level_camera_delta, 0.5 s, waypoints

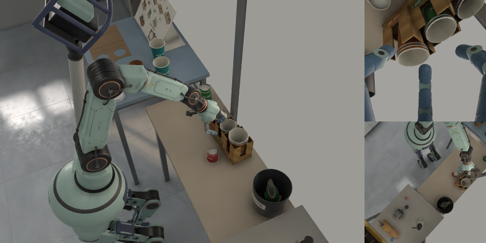R 93 1232 998, 53 84 14, 53 -45 72, 63, tips 0 -57 146, 49 28 147, 5 -3 135. Base. Camera 1437, -5 77 63, 100 6 0

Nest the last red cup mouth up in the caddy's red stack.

R457567450526477509501t500500500i500500500m500501500 B500500500
